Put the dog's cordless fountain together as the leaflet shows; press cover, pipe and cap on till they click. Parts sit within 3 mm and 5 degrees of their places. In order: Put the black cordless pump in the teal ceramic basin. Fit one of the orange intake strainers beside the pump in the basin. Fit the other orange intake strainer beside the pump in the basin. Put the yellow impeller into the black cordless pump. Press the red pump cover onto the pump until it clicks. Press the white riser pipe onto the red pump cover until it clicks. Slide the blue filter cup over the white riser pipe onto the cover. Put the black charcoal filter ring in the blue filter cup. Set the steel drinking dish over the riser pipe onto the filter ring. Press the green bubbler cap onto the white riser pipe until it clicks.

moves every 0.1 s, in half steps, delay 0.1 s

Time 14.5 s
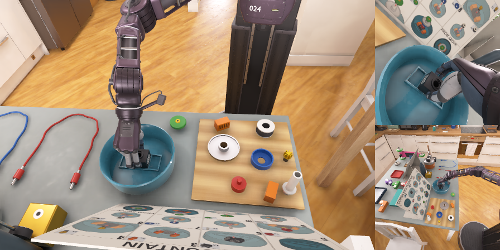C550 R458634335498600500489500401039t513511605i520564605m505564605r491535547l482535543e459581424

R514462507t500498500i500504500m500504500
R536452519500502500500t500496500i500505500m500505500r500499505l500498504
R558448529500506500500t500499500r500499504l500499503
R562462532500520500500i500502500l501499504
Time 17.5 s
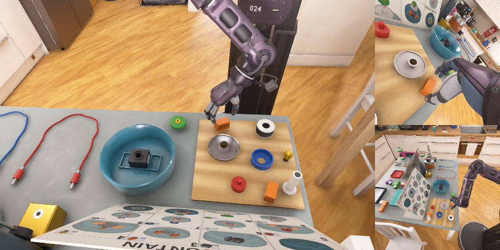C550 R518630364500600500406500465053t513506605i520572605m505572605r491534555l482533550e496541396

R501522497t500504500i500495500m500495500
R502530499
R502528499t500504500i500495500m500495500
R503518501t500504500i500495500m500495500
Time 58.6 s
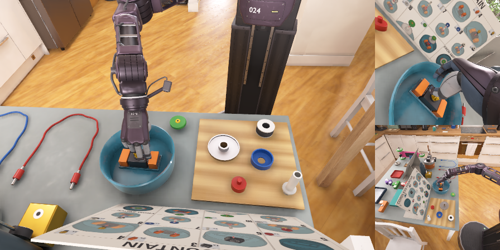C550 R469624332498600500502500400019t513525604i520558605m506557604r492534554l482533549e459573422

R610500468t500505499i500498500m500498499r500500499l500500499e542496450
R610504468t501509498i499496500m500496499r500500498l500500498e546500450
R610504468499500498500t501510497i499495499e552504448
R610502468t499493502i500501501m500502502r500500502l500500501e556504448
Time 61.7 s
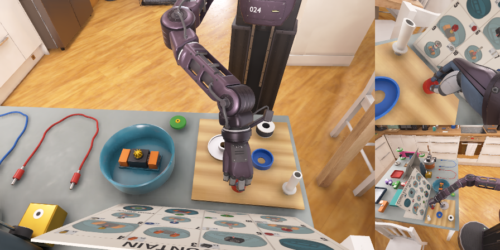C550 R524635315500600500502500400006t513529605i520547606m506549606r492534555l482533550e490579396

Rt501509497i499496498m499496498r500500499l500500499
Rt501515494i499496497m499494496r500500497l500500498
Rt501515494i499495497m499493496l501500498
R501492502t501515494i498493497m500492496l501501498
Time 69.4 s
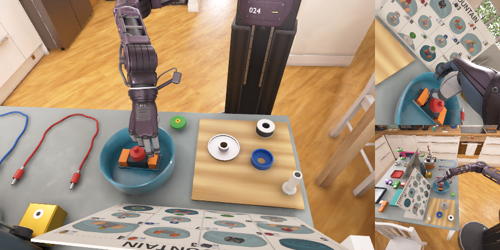C550 R476617331499600496502496400028t513519604i520560605m505560606r491534554l481533548e459569422

R618490471l501500501
R618490471l500500501
R618490471502500499500l500500501
R620492470
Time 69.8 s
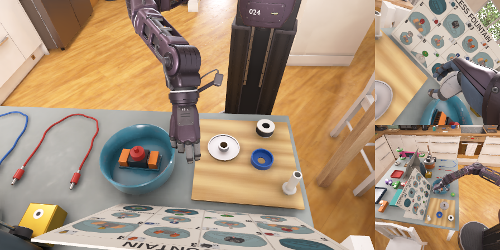C550 R499616325499600497502497400028t513519604i520560605m505560606r491534555l482533549e467567412

R618492471
R620492470502498499500
R618490471e584488447
R620492470
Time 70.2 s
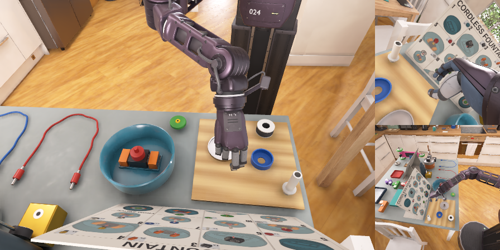C550 R522614319500600499503499400028t513519604i520560605m505560606r491534555l482533550e481567400

R618492471500500500500
R615500473
R605504475
R577512482500500500500
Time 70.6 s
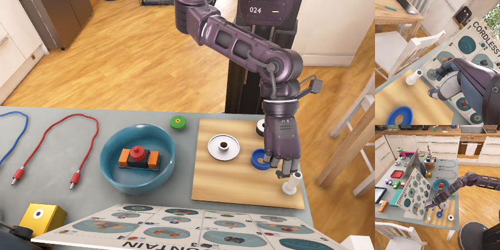C550 R545613313500600500503500400028t513519604i520560605m505560606r491534555l482533550e500566391

R548516490
R520512496
R508506499
hold
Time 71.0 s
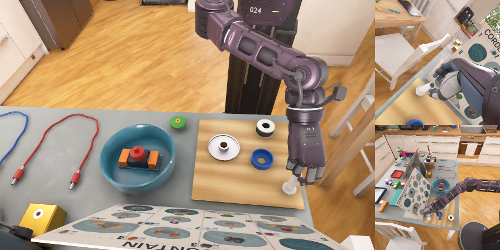C550 R553616311500600500503500400028t513519604i520560605m505560606r491534555l482533550e512568388

hold
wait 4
R498512501
R497528499501502502500
R497544499
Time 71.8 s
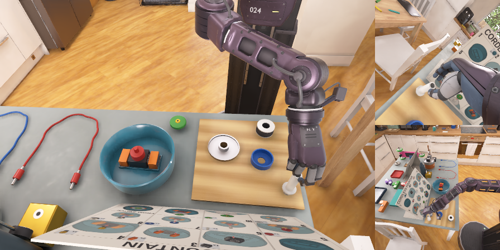C550 R553617310500600499503499400028t513519604i520560605m505560606r491534555l482533550e512569388

R500550500
R501552502500500500500
R501552502t500505500i500494500m500494499
R501546502
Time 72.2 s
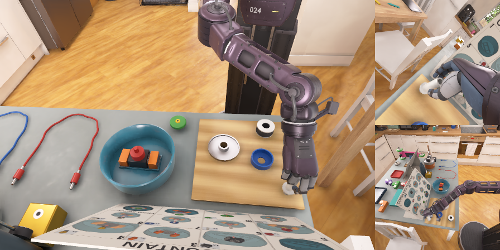C550 R553626310499600500502500400028t513519604i520560605m505560606r491534555l482533550e514574389

R501538502i500494500m500494500
R501520502t500504500i500494500m500495500
Rt500504500i500494500m500495500
Rt500504500i500494500m500495500
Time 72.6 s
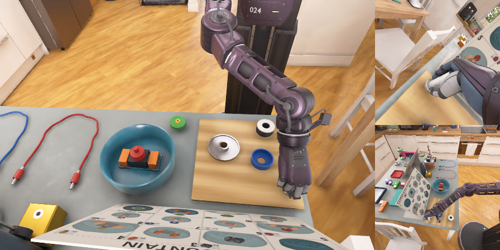C550 R553634310499600500502500400016t513524604i520553606m505553605r491534555l482533550e515579389

Rt500501499i499498499m500499499
Rt500508497i499496498m500497498r500500499l500500499
Rt501515495i498493497m499494497r500500498l501500498
Rt502519494i498491497m499492497r500500497
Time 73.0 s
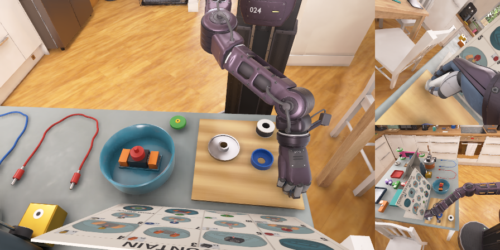C550 R553634310499600500502500400013t513525604i520550605m505551605r491534555l482533550e515579389

R503490501t502517495l501500498
R503474501r500500498l501500498
R501446502i499490496m500492496r500500498
R501416502r500500498l500500498
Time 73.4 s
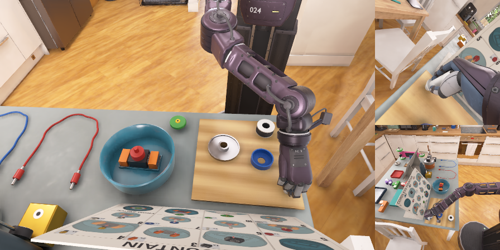C550 R553632310499600500502500400011t513527604i520550606m505551605r492533552l483533547e515578389

R485404506
R462404512m500493497r500500498l500500498
R431426521
R405452527
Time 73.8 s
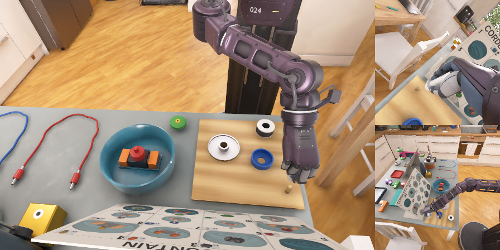C550 R550615311499600500502500400010t513526604i521549605m505550605r492533550l482533545e508569389

R389476530t501517494i497492497r500501498l500501499
R383486531e402492540
R383488532e407492546
R386486534e414494548
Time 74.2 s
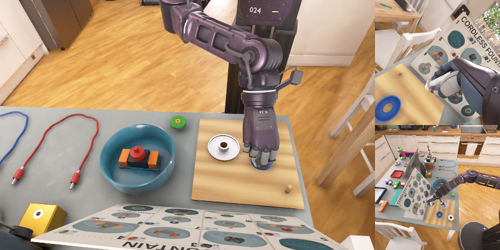C550 R532609316500600500502500400011t513526604i520550605m505550605r492534548l482534544e489566395

R388488533e422500553
R385488532e429498552
R385488532e436498554
R385486532e442498553
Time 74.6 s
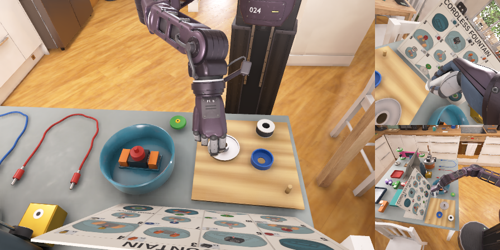C550 R506606323500600500502500400011t513526604i519550605m505550605r492534548l482534543e473565406

R383488532e447500553
R385488532e454498550
R385490532e461500545
R385492532e466500543
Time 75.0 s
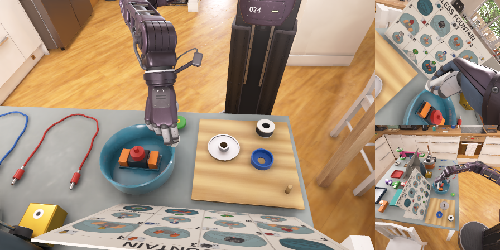C550 R482604329500600500502500400011t513526604i519550605m505550605r492534548l482534543e463565417

R399510528
R423538522
R452558514
R479556507
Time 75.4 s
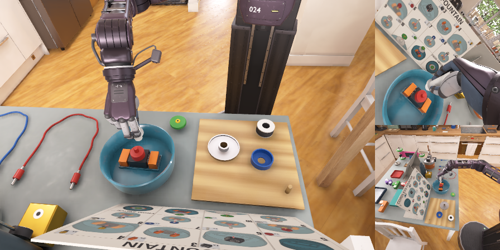C550 R462606334500600500502500400011t513526604i519550605m505550605r492534548l482534543e457567424

R497538503
R503518501
hold
hold
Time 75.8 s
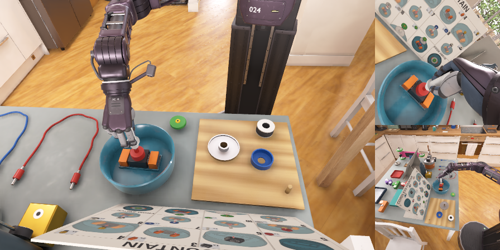C550 R459615335499600500502500400011t513526604i519550605m505550605r492534548l482534543e457571425

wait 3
R505498502
R505498502500498500500
hold
R503498501
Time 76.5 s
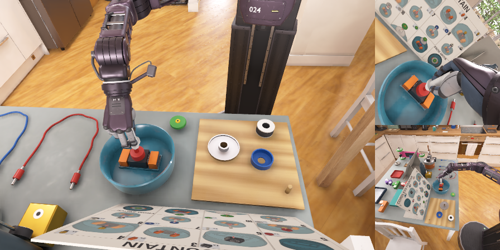C550 R459615335499600500502500400011t513526604i519550605m505550605r492534548l482534543e457571425

hold
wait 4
R501502502498502501500
R499506503497502499500
R499510503
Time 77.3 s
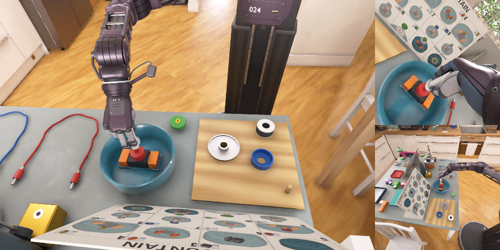C550 R459615335499600500502500400011t513526604i519550605m505550605r492534548l482534543e457571425

R501510502
R503508501
R504506500
hold
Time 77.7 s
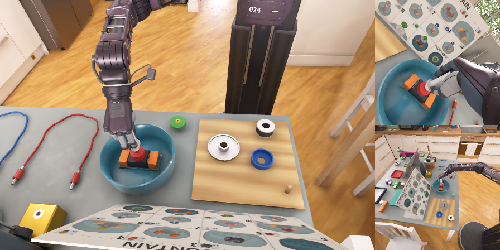C550 R458617335500600499502499400011t513526604i519550605m505550605r492534548l482534543e457572425

R503500501
hold
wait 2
R503506501
R503512501
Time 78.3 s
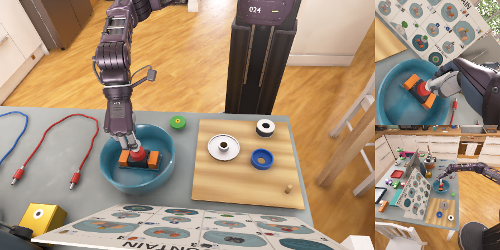C550 R458618335500600499502499400011t513526604i519550605m505550605r492534548l482534543e457573425

R503518501t500517494i499492497r500501499l500501499
R503518503
R503518503
R503522501
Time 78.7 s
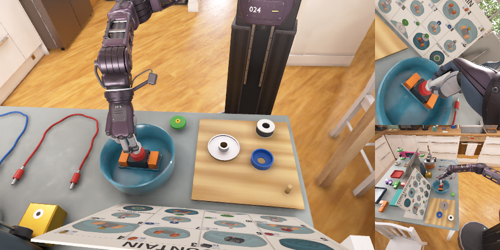C550 R459620335500600499502499400011t512527604i520550605m505551605r492535547l482535543e457574425

R503528501r499501500
R501534502
R500536500t503517494i499491497
R500538500
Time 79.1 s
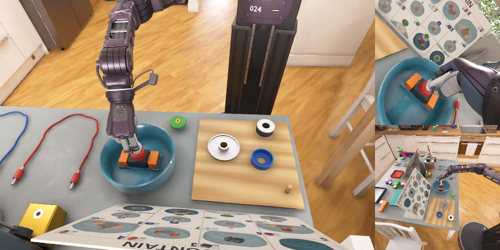C550 R459621335500600497502497400011t511526604i520550605m505551604r491536547l482535542e457575425

R501538502
hold
hold
R501518502
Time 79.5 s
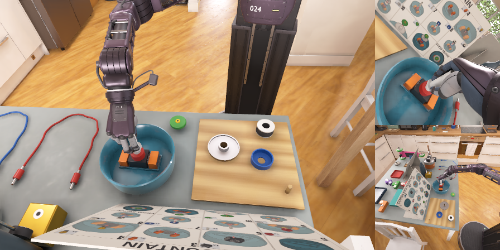C550 R459621335500600496501496400011t511526604i520549604m505550604r491536547l482535542e457575425

R501500502
R501492502
R503488501
hold
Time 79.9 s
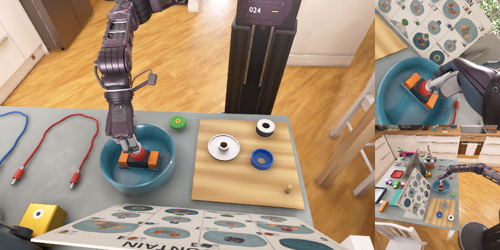C550 R458620335500600499502499400011t512526604i521549605m505550605r491536547l482535542e457574425

hold
hold
R503496503
hold
hold
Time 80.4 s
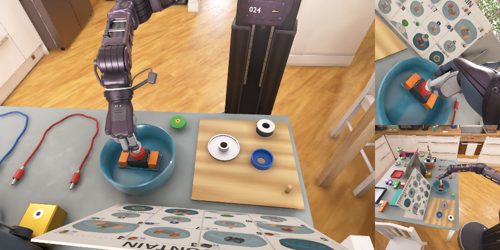C550 R459620335500600499502499400011t512526604i521549605m505550605r491536547l482535542e457574425

hold
R503502501t502516495
R503508501
R503508501
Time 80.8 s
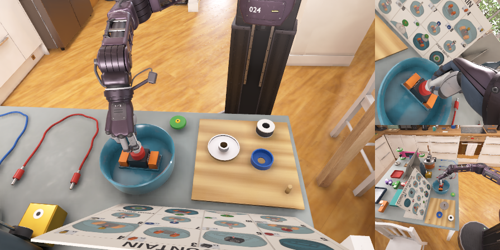C550 R459620335500600499502499400011t512526604i521549605m505550605r491536547l482535542e457574426

R503506501t501512496i498493497m500494497
R503502501t500504499i499498499m500498499e499494503
R503500501t500499500i500501500m500501500
R503496501t500497500i501503500m500504500
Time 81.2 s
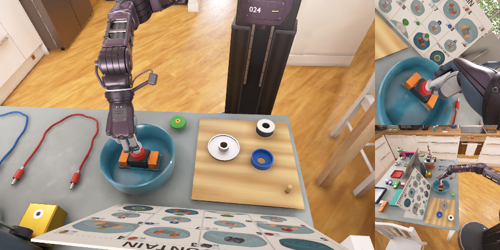C550 R459621335500600499502499400012t512525604i520550605m505551605r491536547l482535542e457574425

R503492501t500496500i501505500m500505500
R503478501t501494500i500508500m500507500r500500503l500499503
R504462500t501497500r500499503
R520440500i499504500r500498506l501499505
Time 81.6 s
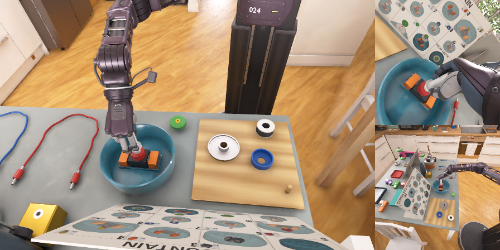C550 R459618335500600499502499400024t512520604i521556605m505557605r491535549l481534544e457573425

R541428500r500500503l500499502
R576448500r500500503l500500501
R604484499l500500501
R619514499r500500502e514496477
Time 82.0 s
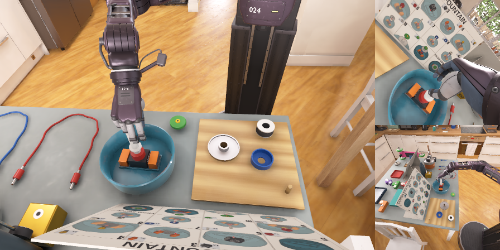C550 R468607335500600499502499400026t513520604i520559605m505559605r491535553l481533547e457568425

R621526498e519502472
R619528499l501500501
R619528499t500493500i500507500m500507500r500499501l501500501
R618526497t500481500i500519500m500519500
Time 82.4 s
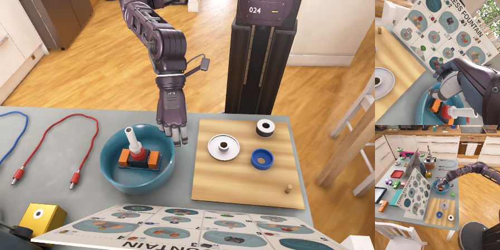C550 R492612334500600499502499400027t513520604i520559605m505559605r491535554l482533548e461568419

R619528499t500481500i500519500m500519500l500500501
R619528499m500513500
R619528499t500494500e556512448
R617528498502500499500
